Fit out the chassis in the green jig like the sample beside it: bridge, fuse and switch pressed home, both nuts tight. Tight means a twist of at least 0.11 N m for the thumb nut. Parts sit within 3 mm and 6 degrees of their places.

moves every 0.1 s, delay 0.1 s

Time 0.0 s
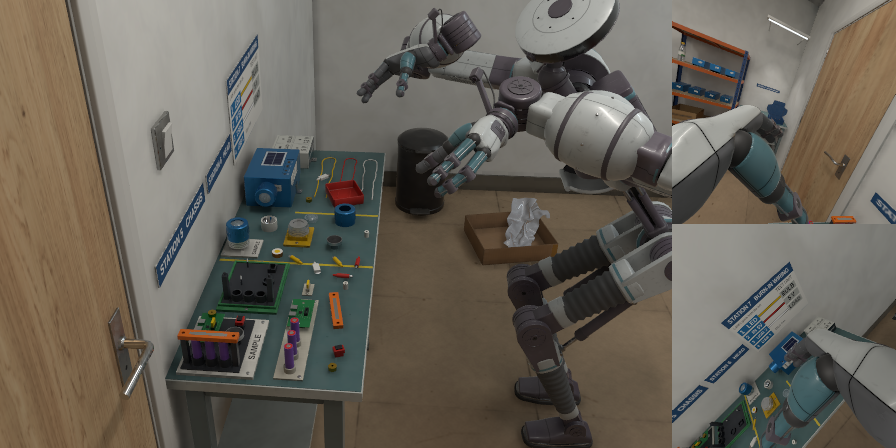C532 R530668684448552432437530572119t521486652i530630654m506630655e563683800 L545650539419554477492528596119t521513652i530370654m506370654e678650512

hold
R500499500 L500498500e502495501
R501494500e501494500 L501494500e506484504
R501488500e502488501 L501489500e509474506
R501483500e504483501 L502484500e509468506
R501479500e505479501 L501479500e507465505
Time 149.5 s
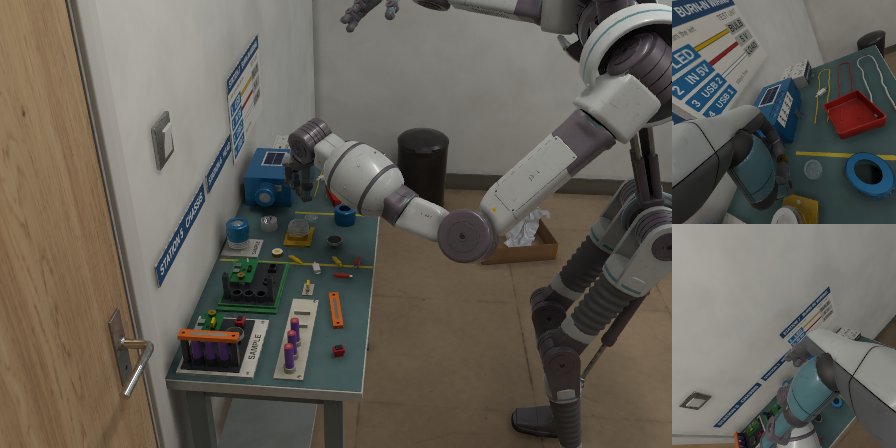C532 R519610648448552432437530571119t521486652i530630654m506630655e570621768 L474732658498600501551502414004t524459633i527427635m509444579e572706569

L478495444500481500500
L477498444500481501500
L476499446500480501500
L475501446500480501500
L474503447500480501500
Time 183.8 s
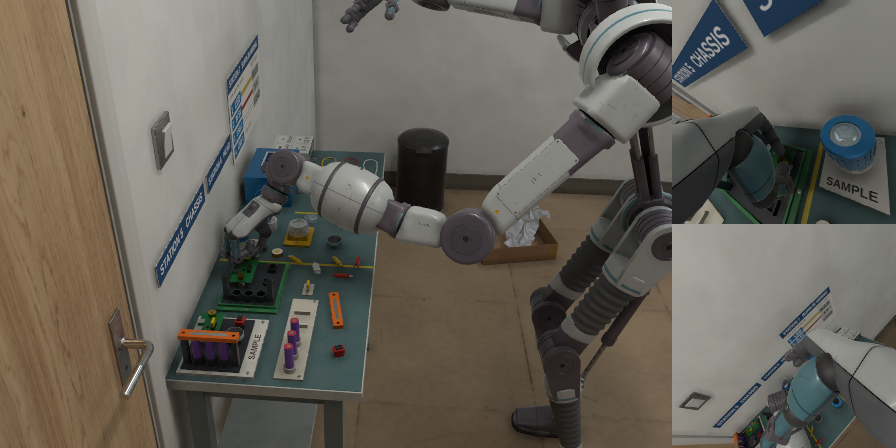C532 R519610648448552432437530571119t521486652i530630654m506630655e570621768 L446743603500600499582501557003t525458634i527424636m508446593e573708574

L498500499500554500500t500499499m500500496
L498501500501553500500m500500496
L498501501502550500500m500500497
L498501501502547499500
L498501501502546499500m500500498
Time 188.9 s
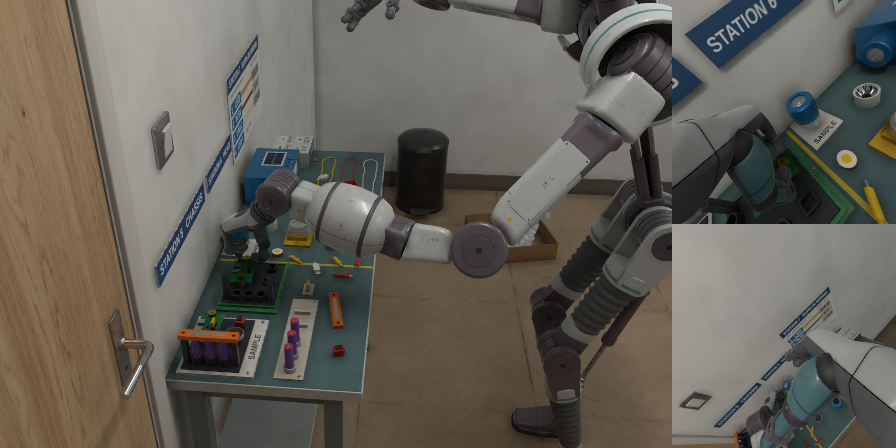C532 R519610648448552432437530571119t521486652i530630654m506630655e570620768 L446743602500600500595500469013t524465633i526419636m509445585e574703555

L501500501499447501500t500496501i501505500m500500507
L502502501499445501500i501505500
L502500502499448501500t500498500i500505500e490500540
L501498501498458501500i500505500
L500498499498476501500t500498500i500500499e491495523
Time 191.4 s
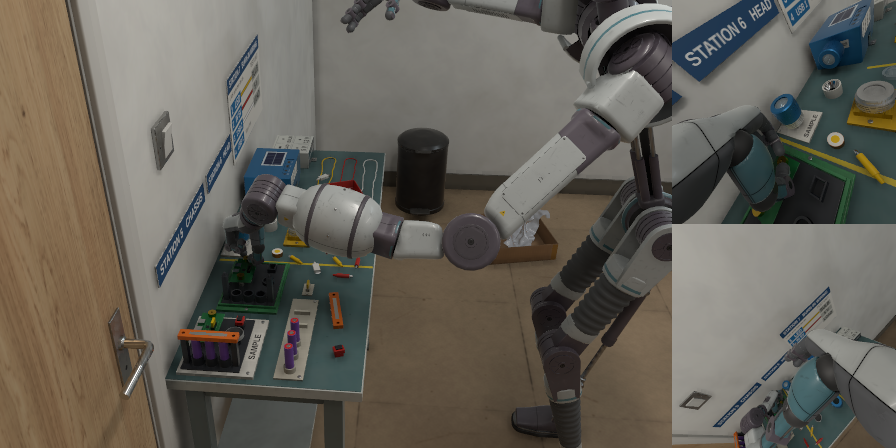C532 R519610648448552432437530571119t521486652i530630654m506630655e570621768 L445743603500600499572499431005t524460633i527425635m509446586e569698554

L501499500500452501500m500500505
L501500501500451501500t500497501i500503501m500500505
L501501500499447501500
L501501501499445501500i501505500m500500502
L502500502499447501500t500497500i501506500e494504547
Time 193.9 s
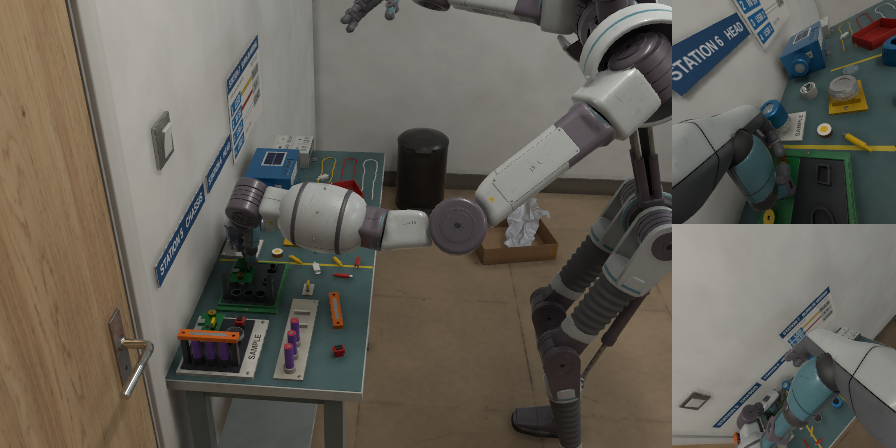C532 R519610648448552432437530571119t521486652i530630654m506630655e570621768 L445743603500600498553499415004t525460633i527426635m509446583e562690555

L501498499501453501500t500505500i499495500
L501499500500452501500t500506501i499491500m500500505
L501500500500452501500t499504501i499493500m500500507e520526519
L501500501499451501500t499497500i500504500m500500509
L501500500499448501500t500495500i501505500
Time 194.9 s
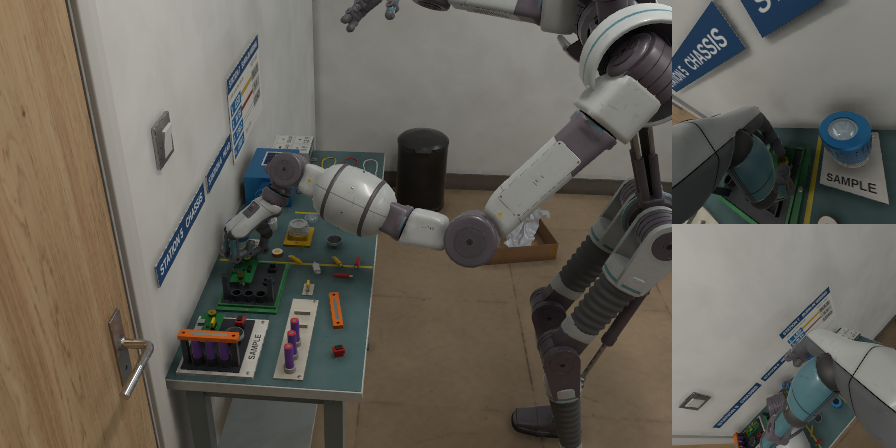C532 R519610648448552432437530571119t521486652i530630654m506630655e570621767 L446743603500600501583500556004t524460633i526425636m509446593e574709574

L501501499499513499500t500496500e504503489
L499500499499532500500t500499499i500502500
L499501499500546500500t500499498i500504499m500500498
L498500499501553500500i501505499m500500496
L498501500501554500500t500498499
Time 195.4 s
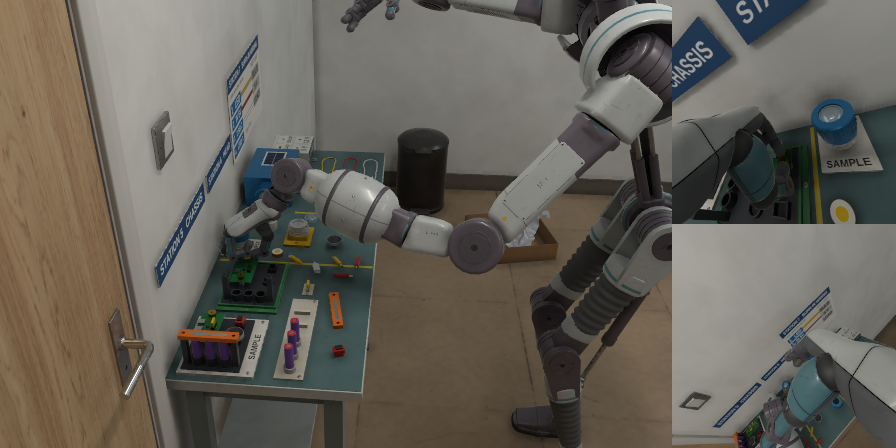C532 R520610648448552432437530571119t521486652i530630654m506630655e570621768 L446743602500600498597501523002t524458633i527426635m509446592e575708566

L498501500501550500500m500500496
L499501501502547500500
L499501501502546499500
L499501501502546499500m500500499
L499501501501545499500
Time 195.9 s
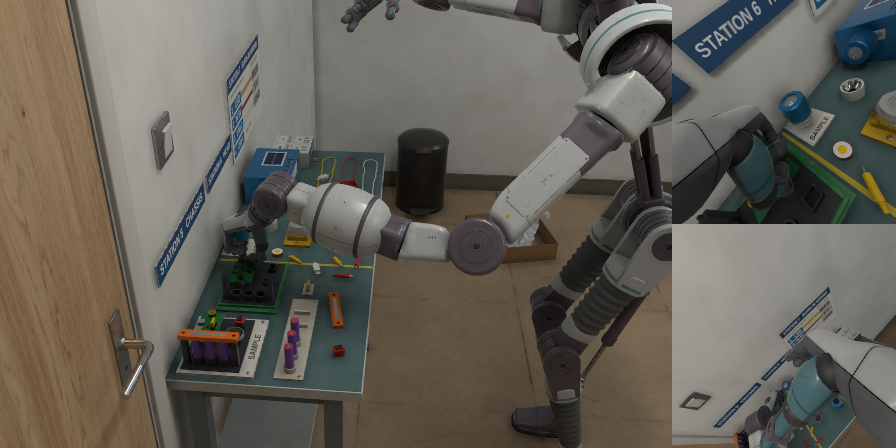C532 R520610648448552432437530571119t521486652i530630654m506630655e570621768 L446743603499600497586499449002t524458632i527426635m509446587e572699550

L499501502501544499500
L499501502501539499500
L500501502502524499500t501497499i501504498m500500498
L500501501
hold
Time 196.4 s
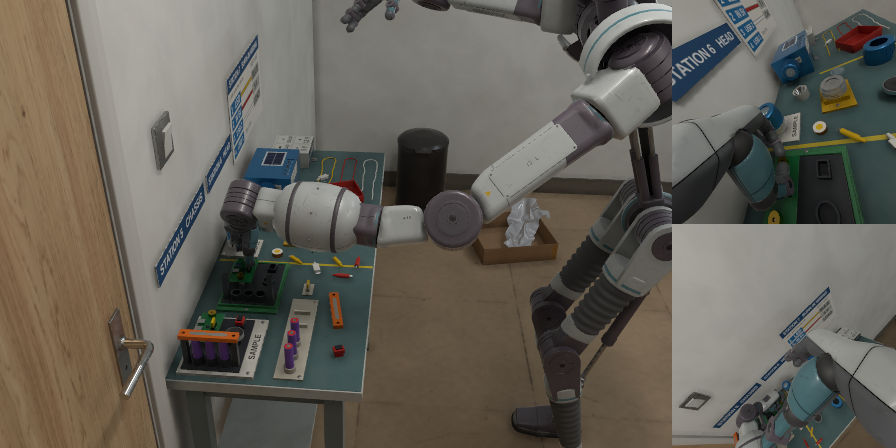C532 R519610648448552432437530571119t521486652i530630654m506630655e570621767 L445744603499600499535500406002t524459632i527427635m509446585e560687556

L500501500500500500500
Lt500496499i500504498m500499499
Lt500498499i500502499m500500499
L500501500500499500500t500501500i501500500m500500501
L500500499500487500500i500499500m500501501
L500499499500471500500t500501500
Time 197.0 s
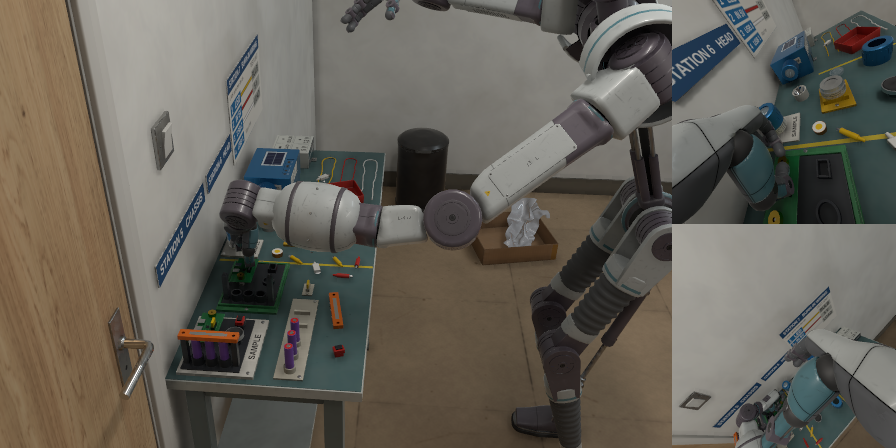C532 R519610648448552432437530571119t521486652i530630654m506630655e570621768 L445744603499600499535500406003t524459632i527427635m509446584e559687556

L501499499500460500500t500501500i500498500e531533489
L501498500500456501500t500503500i500497500e531535498
L501499500500455501500t500506500i499493500m500500501
L501499500500455501500m500500504
L500499500500454501500t500503501m500500506
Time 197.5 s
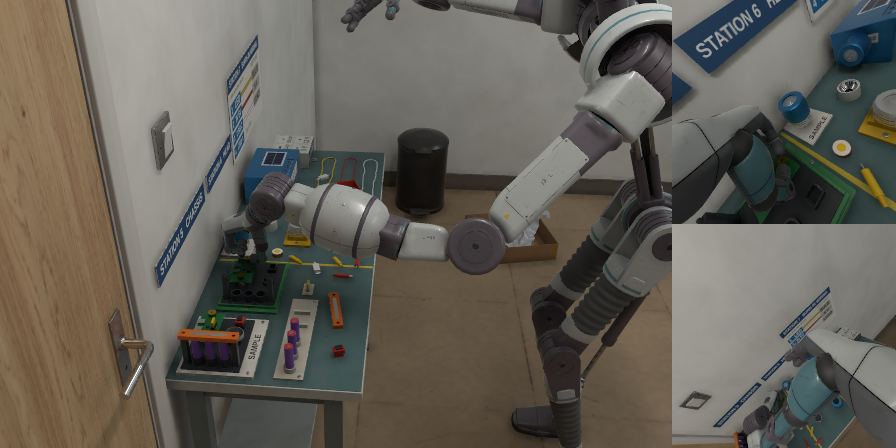C532 R520610648448552432437530571119t521486652i530630654m506630655e570621768 L446743602501600499588499452010t524464632i527421635m509446586e572700552

L501500500500452501500t500498501i500503500m500499507
L502501500499448501500t500496501
L502501501499446501500t500496500i500504500
L501500502498448501500t500497500i500504501e492504547
L501499502498455501500t500498500i500504501e485493535
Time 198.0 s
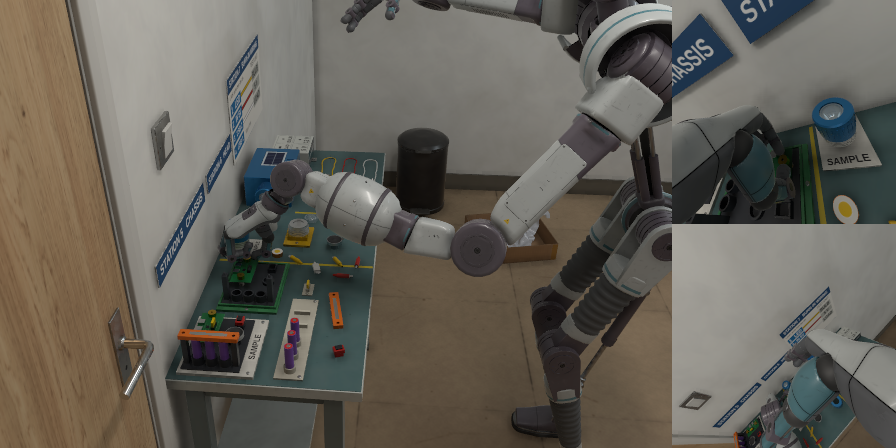C532 R519610648448552432437530571119t521486652i530630654m506630655e570621767 L446744602500600501593500536007t524462633i526423635m509445593e577709567

L500499501498472500500t500498500i501505500
L500500500498492500500t500497500i500501500
L500501499498515500500t500496500i500500499
L500500499499534500500t500500499i500502499e511506472
L499501498500547499500t500498499i501506498m500500497
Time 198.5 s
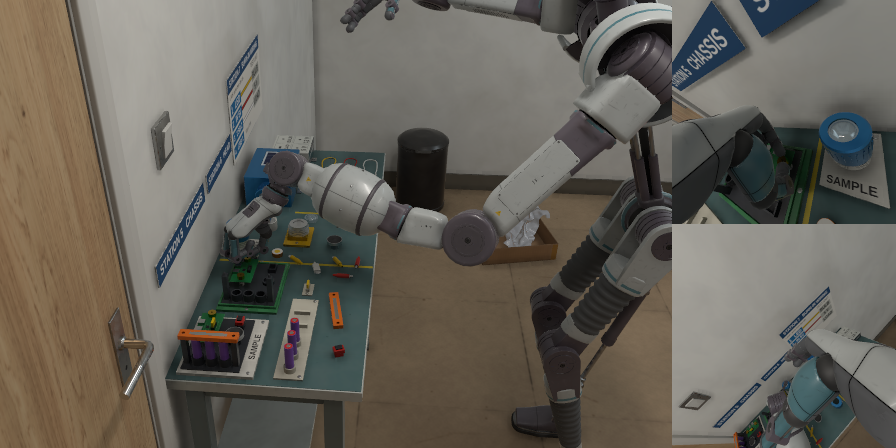C532 R519610648448552432437530571119t521486652i530630654m506630655e570621768 L446743602499600499585501553003t524458633i527425636m509445593e574708574

L498501499500553499500t500499499m500501496
L498501500501553500500t500498499m500501496
L499501501502550500500m500500496
L499501501502548500500
L499501501502546500500t501497499m500500497
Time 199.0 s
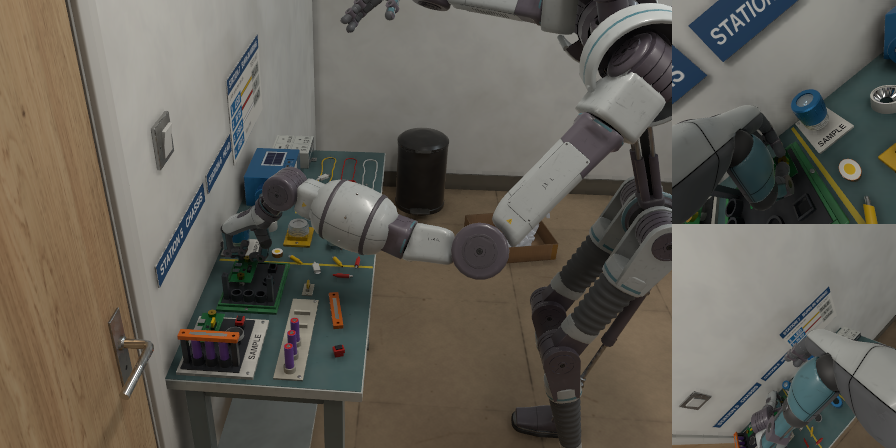C532 R519610648448552432437530571119t521486652i530630654m506630655e570621768 L445743602500600497595500469002t524459633i527427636m509446588e575704555

L499501501501545499500
L500501502501545499500t501496499i501505498m500500497
L500501502501545499500
L500501502501538499500t500497499i501504498m500500499
L500501501501522499500t500499500i500501500m500500501
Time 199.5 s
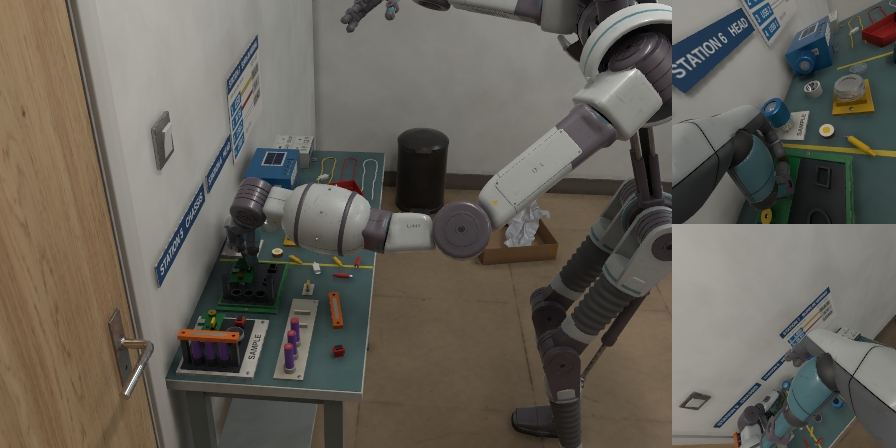C532 R519610648448552432437530572119t521486652i530630654m506630655e570621768 L445744603499600498546499411002t524459633i527427636m509446584e564691553

L500501500501501499500t500501500i500499500m500500502
L501500499500478500500t500501500
L501498499500463500500t500501500i500499500e529530485
L501498499501456501500t500502500i499498500e533537493
L500498500501453501500t500505500i499495500
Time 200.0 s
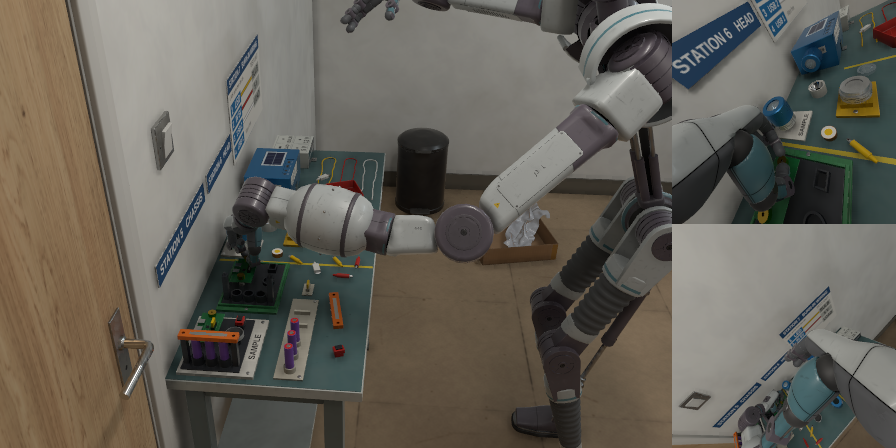C532 R519610648448552432437530571119t521486652i530630654m506630655e570621768 L445743603500600499564499423004t524460633i527426636m509446586e565693553

L501499500500452501500t500506500i499491499m500500503
L500498500500452501500i499494500m500500505e520526516
L501499500500451501500t500498501i500503500m499500506
L501500500499448501500i500505500
L501499500498445501500t500496500i501505500
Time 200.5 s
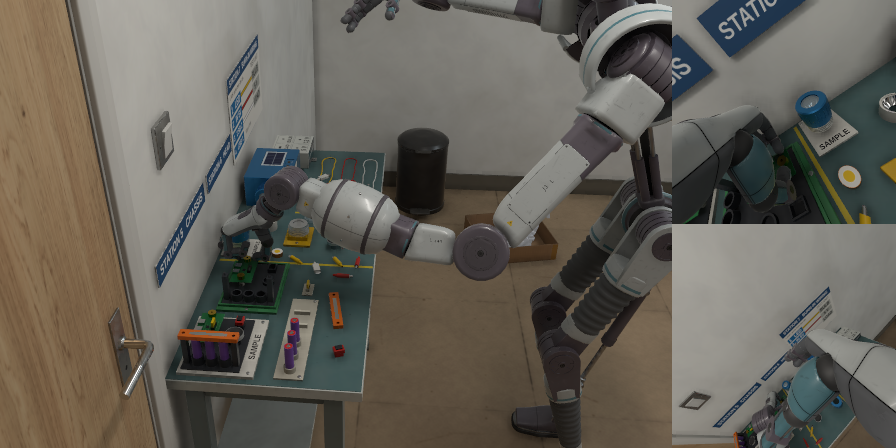C532 R519610648448552432437530571119t521486652i530630654m506630655e570621768 L446743602501600500600499495011t524464633i526421635m508446591e576707559

L501499501498446501500t500497500i500505500m500500501e494503545
L501499502498452501500i500505500
L499498500498468502500t500498500i500500499
L500500501498487501500t500497500i500498500
L500500499498510501500t500496500e502501486
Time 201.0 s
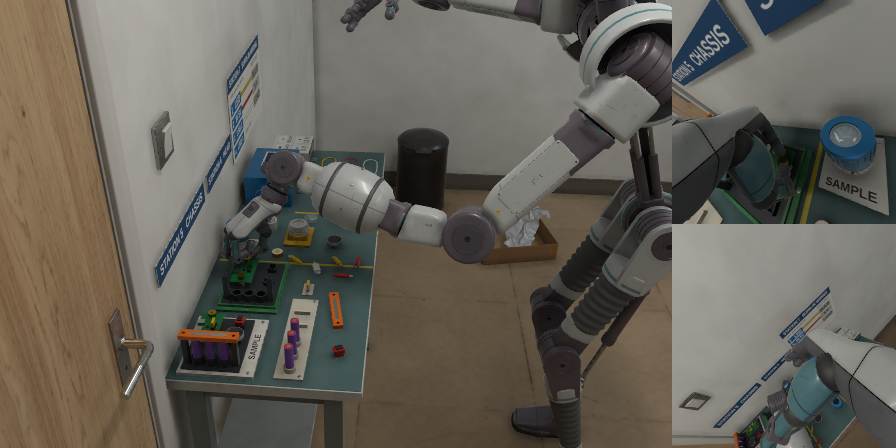C532 R519610648448552432437530571119t521486652i530630654m506630655e570620768 L446744603500600500577500564004t524460633i527425635m508446593e574709578

L499499499499530500500t500500499i500502500
L499500498500545500500t501497498i501506498m500500498
L498500499501553500500t501499498i501505498m500500496
L498500500501553500500t500497499
L498500500501550500500m500500496
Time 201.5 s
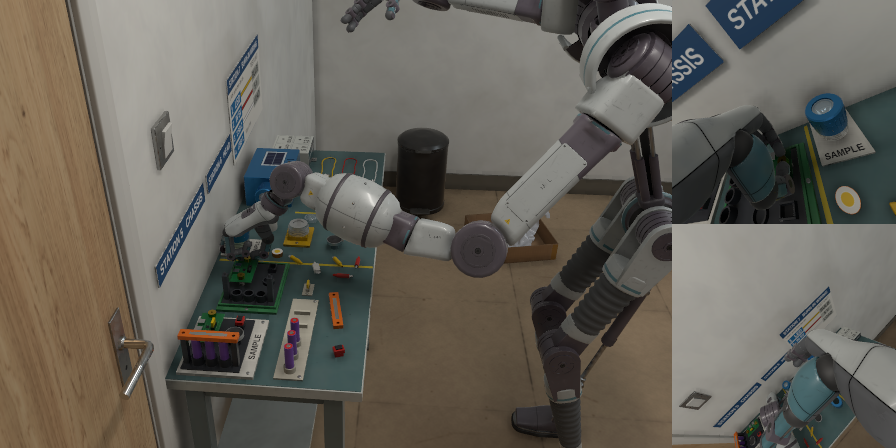C532 R520610648448552432437530571119t521486652i530630654m506630655e570621768 L446744602500600498600500506002t525459632i527426635m508446590e577708564

L498500501502548500500i500503499
L499501500502546499500m500500497
L498501500502545499500
L498502500502545499500t500496498i501505498m500500498
L498502501502545499500
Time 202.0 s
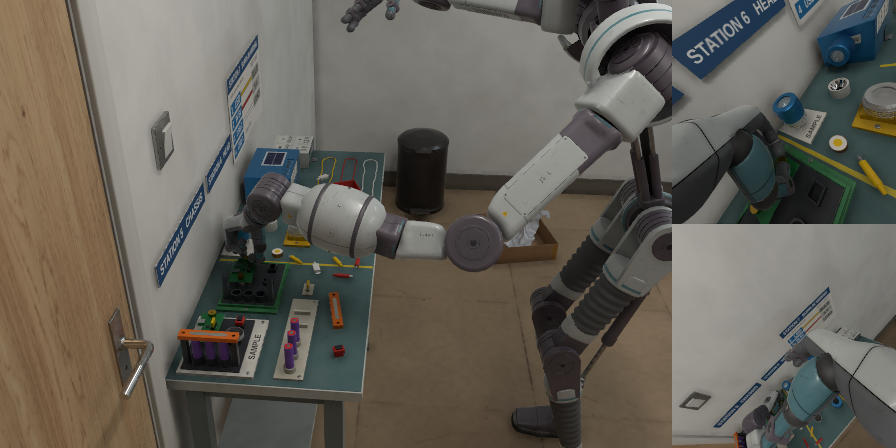C532 R520610648448552432437530571119t521486652i530630654m506630655e570621768 L445743603499600498573499432002t525459633i527426635m508446586e570698552

L499502501501540499500t499496499i501504499m500500499
L499501502501525499500t499499500i500501500m500500501
L500501501501506499500t499501501i500499500
L500500500500483500500
L501499499500466500500t500502500i500498500
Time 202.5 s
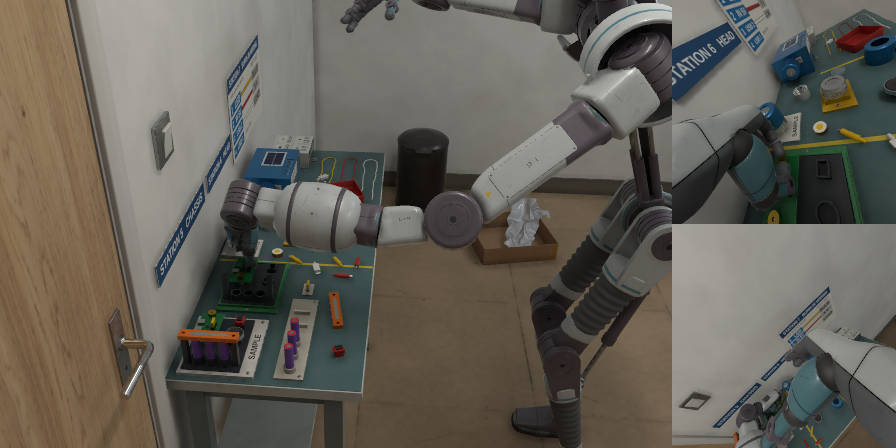C532 R519610648448552432437530571119t521486652i530630654m506630655e570621767 L445744603499600499539499408003t526459632i527426635m508446586e560687557

L501499499501457500500t500502500e533536493
L501499500501454501500t500504500i499496500
L501500501500452501500t499505500i499493499m500500502e527533510
L500498500500452501500i499495500m500500505
L501499500500451501500t499499500i500501500m500500507
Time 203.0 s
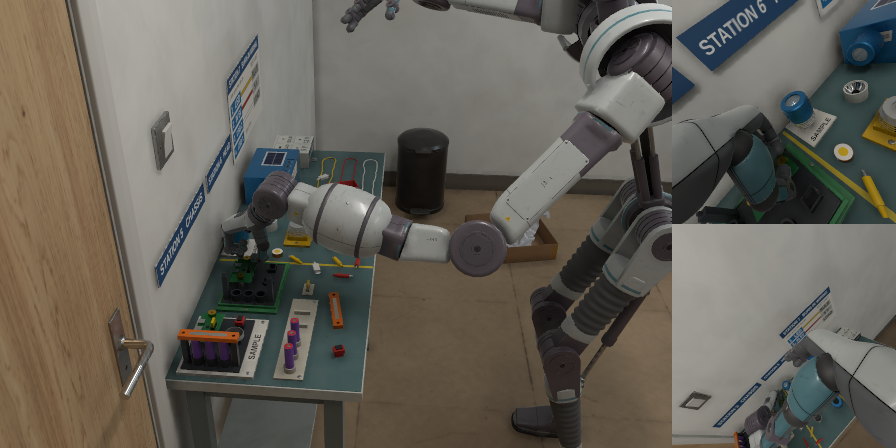C532 R519610648448552432437530571119t521486652i530630654m506630655e570621768 L446743603501600499591499459011t525464633i526419635m508446587e573702554

L501500500499449501500t499496501i500504501
L501501501499445501500i501505500
L501500501499446501500t500497500i501505500e496506546
L501499502498450501500t500498500i500505500
L500498500498465501500t500498500i499500500e489494530
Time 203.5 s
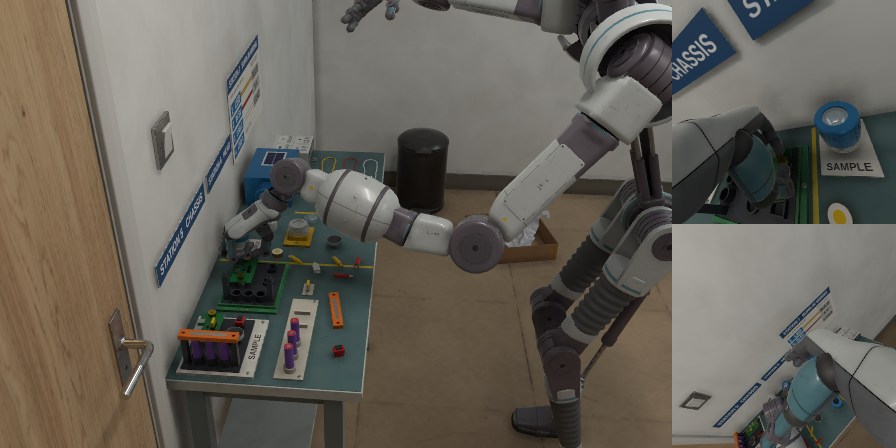C532 R519610648448552432437530571119t521486652i530630654m506630655e570621767 L446744602500600501589499545005t524460633i527425635m508446593e577710572

L501500501498483501500t500497500i500498500
L500501498498506500500t500496500
L499500499499526500500t500500499i500503499m500500499
L498500498500542500500t501499498i501505498m500500497
L499501499500552500500m500500496e507496449
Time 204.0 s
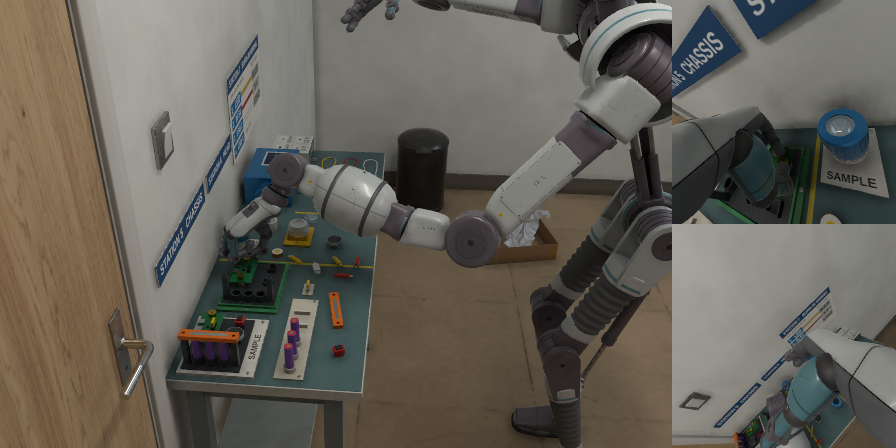C532 R519610648448552432437530571119t521486652i530630654m506630655e570621768 L446743603500600499586501552002t524458633i527424635m508446593e575709575

L498501500501555500500t500498499i501504499m500500496
L498501500501552500500m500500497
L498501501502549500500m500500497
L499501500502548499500t499496499i500504498m500500497
L498501500502546499500
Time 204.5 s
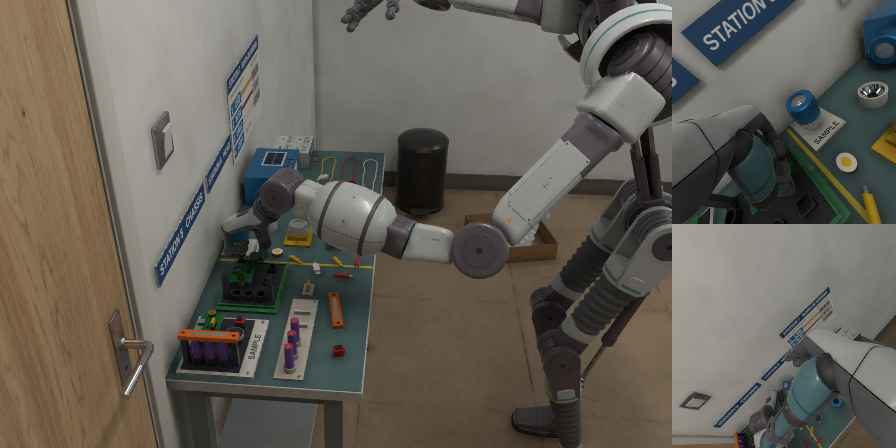C532 R520610648448552432437530571119t521486652i530630654m506630655e570621768 L446744603499600497591499459002t525459632i527427635m508446587e575704555

L498501500502545499500t499495499i501505498m500500497
L499501501502545499500
L499501501502542499500
L499501501501527500500t499494498i501507497m500499498
L499501501501512500500t498493497i501508496m500499497
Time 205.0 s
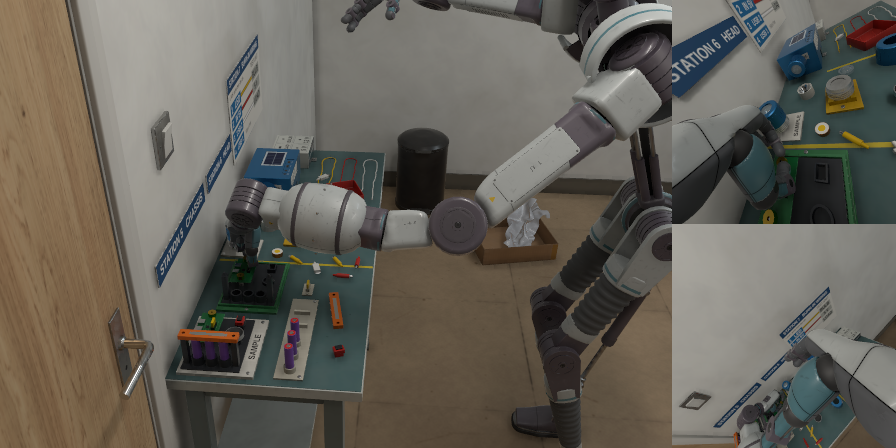C532 R520610648448552432437530572119t521486652i530630654m506630655e570621767 L445744603499600499544499410002t526459633i527426635m508446583e562690555

hold
hold
Lt498492497i502509496m500500498
Lt499496498i501504498m500500499
L498502500t499500500i500500499m500500501
Lt500501500i500499500
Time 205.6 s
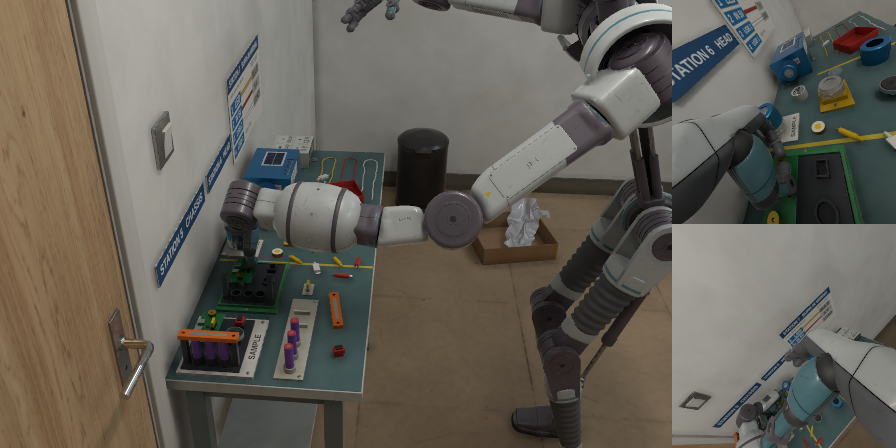C532 R520610648448552432437530571119t521486652i530630654m506630655e570621768 L445744603499600499535500406003t527459633i527426635m509445580e560687557

Lm500500501
L499500500500491500500t500502500i500498500
L500499500500476500500t500502500
L501499500500464500500t499506500i499494500m500500501e529532490
L501499499500457500500t499507500i499494500m500501506e532537498
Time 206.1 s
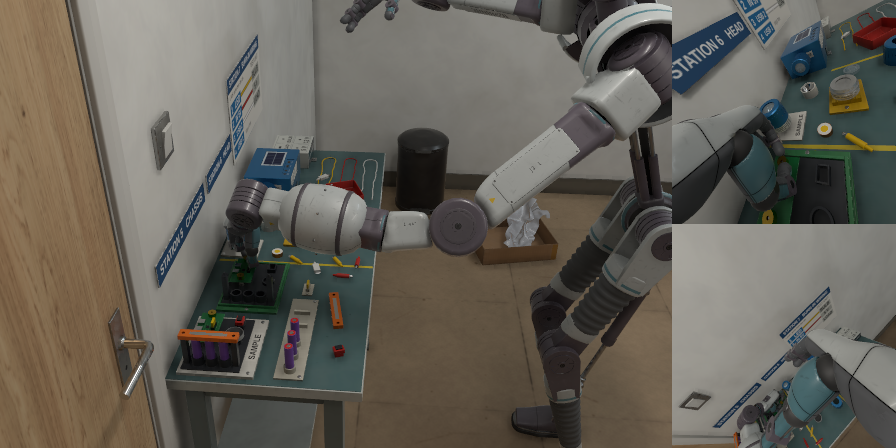C532 R519610648448552432437530571119t521486652i530630654m506630655e570621768 L445744603500600499553499415007t527461633i527424635m508445581e563690555

L501499499500454501500t498504500i499495500m500500507
L501500499500453501500m500500507
L501499500500453502500t499499500m500500506
L501501500500454501500t499499500
L501503500499457501500t499500500m500500503
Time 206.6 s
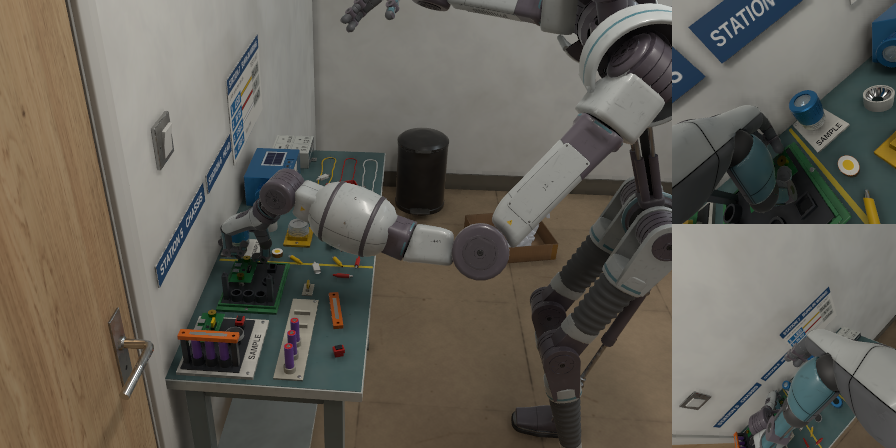C532 R519610648448552432437530571119t521486652i530630654m506630655e570621768 L446744602500600500598500478014t525466633i526418635m508445591e575705557

L501503500499468501500t499497500i500504500
Lt500495500i501505500m500500501
Li501505500
L500500500499500500500i500505500
Li500505500
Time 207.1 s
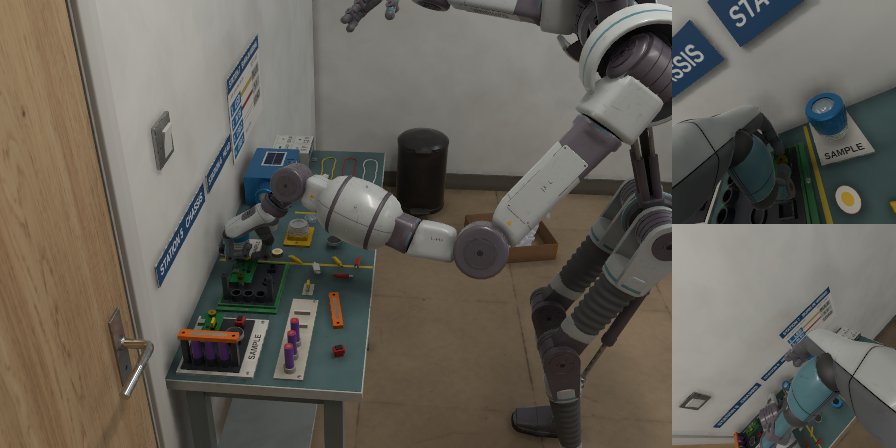C532 R519610648448552432437530571119t521486652i530630654m506630655e570621767 L446744602499600499599501514007t524461633i527423635m508446593e578710566

Lt500499500i501505500
L500501500500502500500t500501500i500499500
L500501500500505500500t500496498i501505497m500500498
L500501500500510500500t501491496i502510495m500501496
L499500500500517500500t501487494i502513493
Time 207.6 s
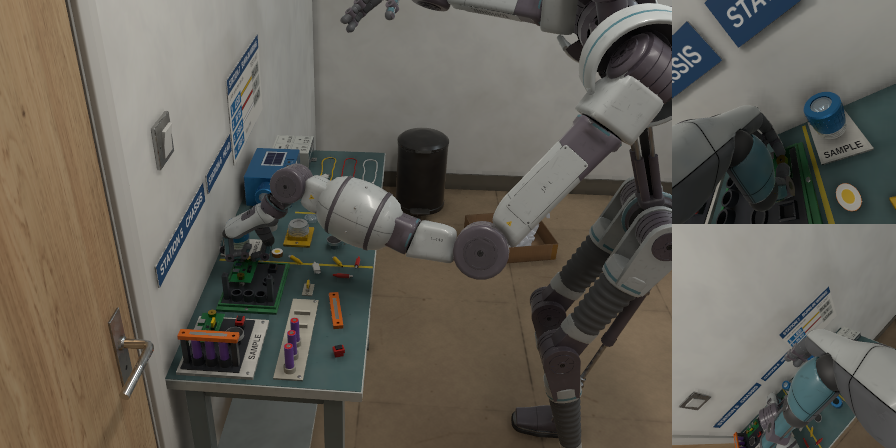C532 R519610648448552432437530571119t521486652i530630654m506630655e570621767 L446745602499600499600501510004t524460632i527426635m509445592e578710565

L499500500500523500500t501491496i502511495m500500496
L499500500500526500500t500494498i501508497m500500496
L499501501500526500500t500493498i502509496m500500496
L499501500501525499500t500492497i502510495
L500501500501519499500t500496498i501505498m500500499
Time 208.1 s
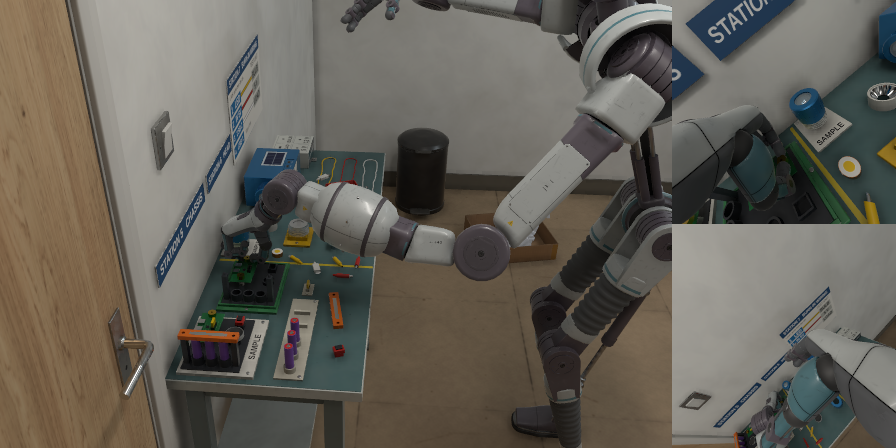C532 R519610648448552432437530571119t521486652i530630654m506630655e570621767 L445744602499600498595501470002t526459632i527427635m509446585e576706557

L500501500t500500499i499500500m500500502
Lt499501500i500499500
hold
L500500500500490500500t499501500i500499500
L501499500500475500500t500502500i500499500
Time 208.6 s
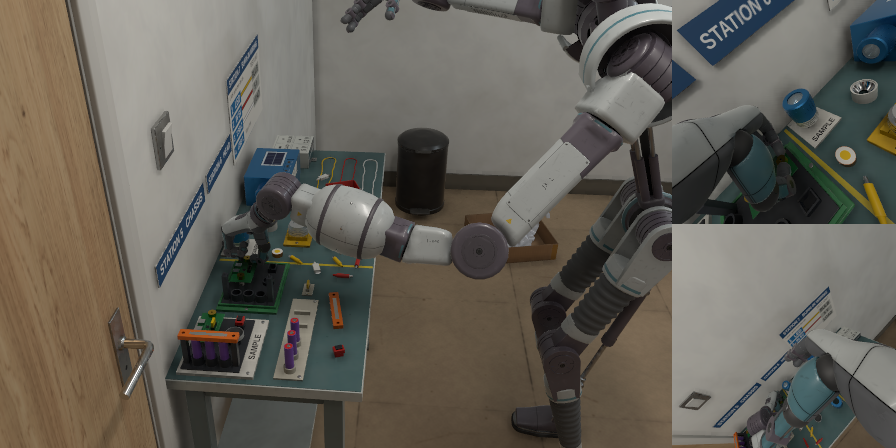C532 R519610648448552432437530571119t521486652i530630654m506630655e570621768 L445745602500600499591500459004t526460632i527425636m509446587e574704555

L501499500500463500500t499506500i499494499m500500501
L501499500500459501500t499504501m500500506
L501499500499468501500t498496501i500504500
L500500500499484501500t499496501i501504501m500499504
Lt499496500i500504500
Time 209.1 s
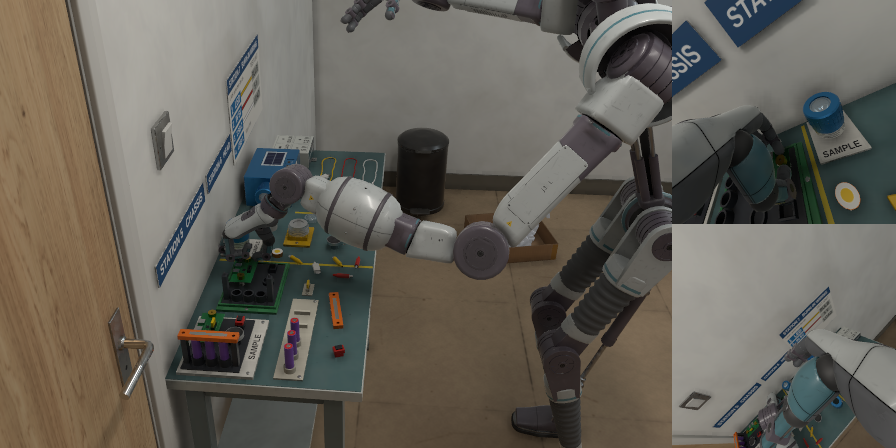C532 R519610648448552432437530571119t521486652i530630654m506630655e570621767 L446744602500600500599500513007t524462633i526423635m509446592e578710565

Lt500499500i501505500
L500500500t500502500
Lt500498498i500503498
L501500500499502500500t501492496i501507495m500500496
L501500500500504500500t501486494i502511493
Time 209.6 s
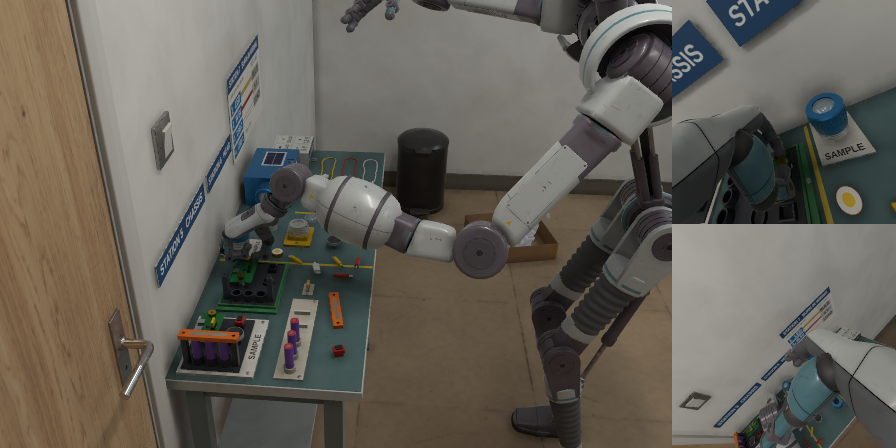C532 R519610648448552432437530571119t521486652i530630654m506630655e570621767 L446745602499600499599501514005t524461633i527427635m509445593e578710566

L500500500500510500500m500500496
L500500500500517500500t502487495i503513494m500500496
L499500500500523500500m500500496
L499500500500526500500m500500496
L499500500501527500500i501513493m500500496
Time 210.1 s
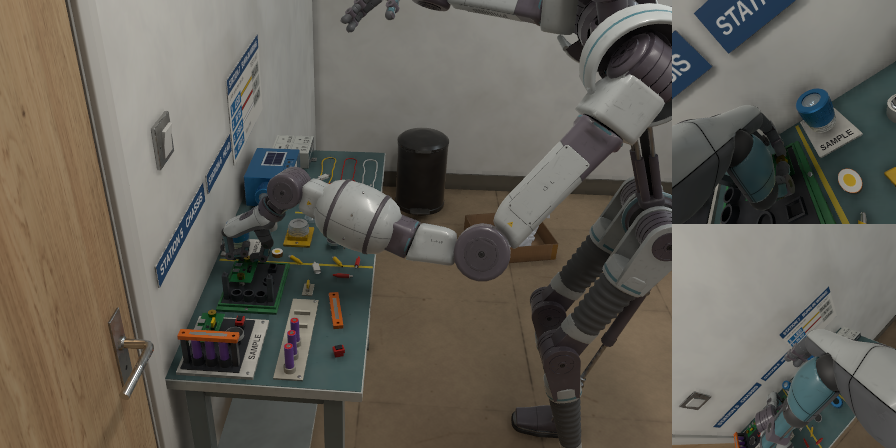C532 R519610648448552432437530571119t521486652i530630654m506630655e570621767 L446745602499600498599501488002t525458632i529428635m509445585e577708561

L499500499501525499500
L499501500501518500500t500487495m500500496
L499500500501509500500
L500500500
Lm500499498
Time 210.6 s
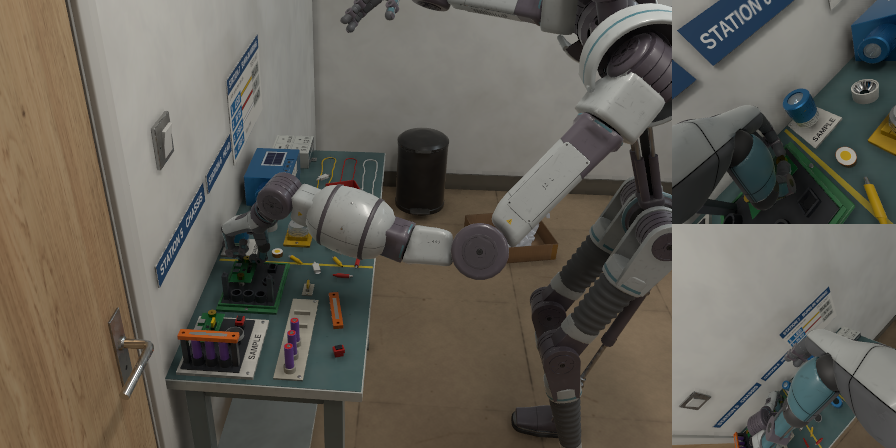C532 R519610648448552432437530571119t521486652i530630654m506630655e570621767 L445745603499600499591500459002t527458632i527428635m509445580e575704555

hold
Lt499491496i502510495m500499500
L500500500500501500500t500497499i501503499m500501501
Lt500501500i500499500
hold
L500500500500496500500t500501500
L501499499500482500500i500500499
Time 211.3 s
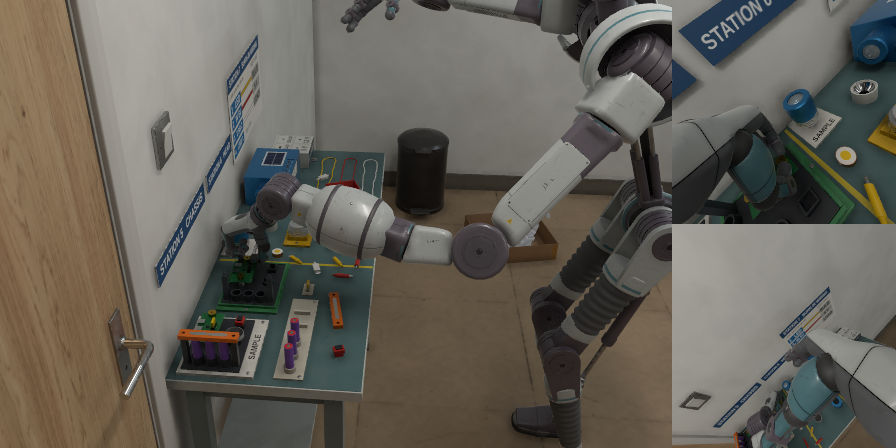C532 R519610648448552432437530571119t521486652i530630654m506630655e570621767 L445745603499600499591501458004t527460633i527426635m509445580e575704555

L502499500500468500500t500503500i500497500
L502499500500461500500t499507500i499492499m500501504
L501499500499462500500t497496499i500503499m500500513
L500500500499476501500t498486496i502513495m500500509
Lt501478492i504520492m500499501
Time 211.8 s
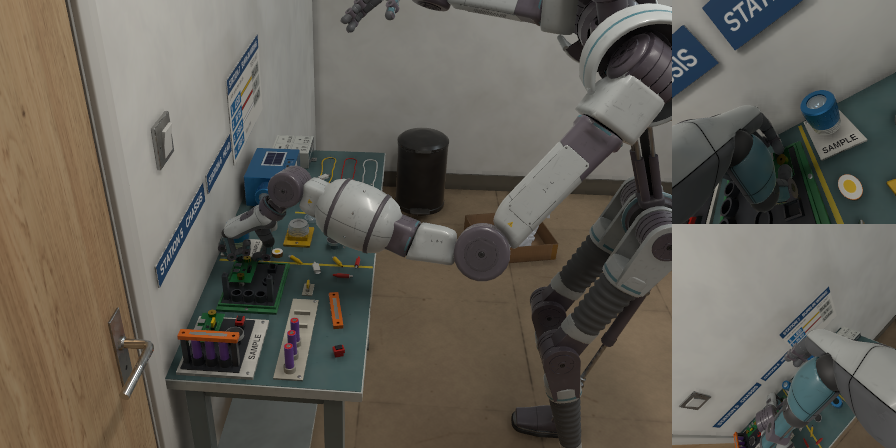C532 R519610648448552432437530571119t521486652i530630654m506630655e570621767 L446744602500600500600500506010t526464633i526421635m509446585e578709563

Lt500502500i500500501m500500503
Lt500495497i500507497m500500501
Lt500487494i501513493m500500498
L500501500499501499500t501484493i503516491m500500496
L500501500500503499500m500500496
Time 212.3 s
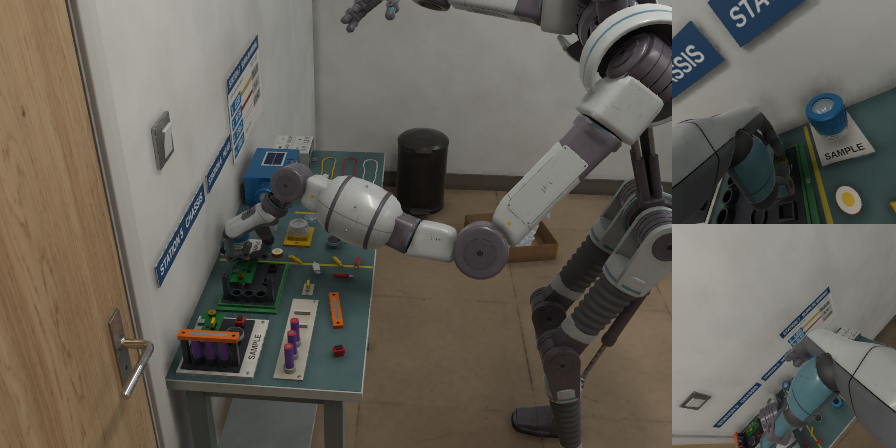C532 R519610648448552432437530571119t521486652i530630654m506630655e570621767 L446744602499600499599501514003t525459632i527426634m509446590e578710566

L500501499500507500500t502482492i504518491m500500496
L500502499500514500500m500500496
L499502500500520500500i504519490m500500496
L499503500500525500500
L499503500501527500500m500499497
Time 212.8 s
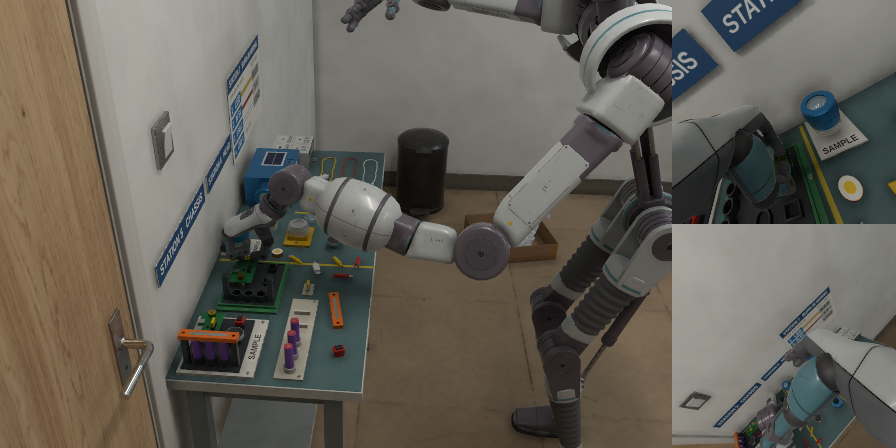C532 R520610648448552432437530571119t521486652i530630654m506630655e570621767 L446744602499600498600501497002t527458632i527426635m509446582e577709562

L499503500501527500500
L499503501501523499500t499488494i503514493
L499503501500514499500t499497498i501504498m500501501
L500503501t499501500i500499500
Lt499501500
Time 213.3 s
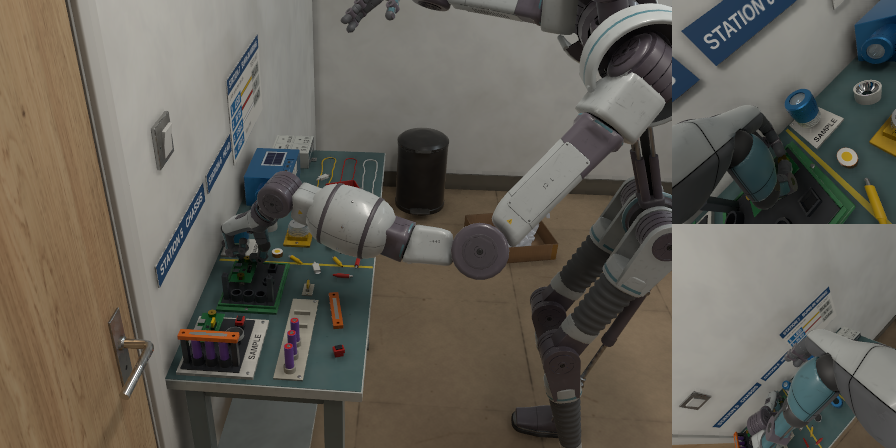C532 R520610648448552432437530571119t521486652i530630654m506630655e570621767 L445744602499600499592500460002t529458632i527427635m509445580e574704555

L500502500501497500500t499501500i499499500m500500501
L500500500501483500500t500502501i500499500
L501499500500469500500t500504501i500496500
L501499501500460501500t498507501i499492500m500500504
L501499500499462501500t496500501i500502500m500500512
